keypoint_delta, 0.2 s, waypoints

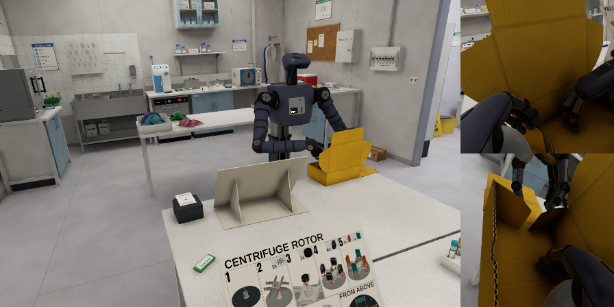R 541 710 1535, 2 100 5, 98 -1 -21, 82, tips 15 -2 124, 21 94 125, 4 96 124, -13 97 121, -27 94 107. L 668 649 1590, -48 83 -30, -13 27 95, 42, tips 16 -19 125, 21 -75 125, 3 -76 125, -12 -76 122, -27 -78 109. Base. Camera 726, -2 34 94, 100 5 0

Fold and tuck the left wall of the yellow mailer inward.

R499513499500497503491501505t500503500i500501500m501500501r500500500l500502499 L530504523494498486503489481t499501500m500501500r500500500l500500500 B500500500
